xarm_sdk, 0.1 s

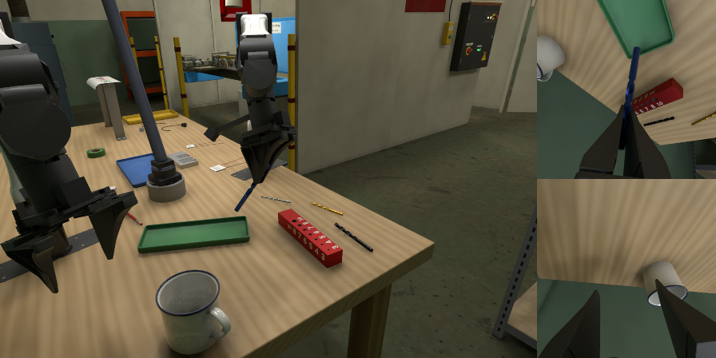R 350 -310 945, 36 8 -93, -23 97 0, 75. L 331 39 954, 43 -20 -88, -17 94 -29, 9. Camera 789 -381 1230, -65 64 -41, 71 70 -3
right.set_servo_cartesian([349.7, -309.6, 944.6, -179.8, 22.0, -166.7])
right.set_gripper_position(850)
left.set_servo_cartesian([330.8, 38.8, 954.0, -161.5, 21.9, -162.8])
left.set_gripper_position(102)

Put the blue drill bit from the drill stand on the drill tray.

left.set_servo_cartesian([320.9, 29.0, 948.9, -160.7, 15.1, -159.9])
left.set_gripper_position(0)
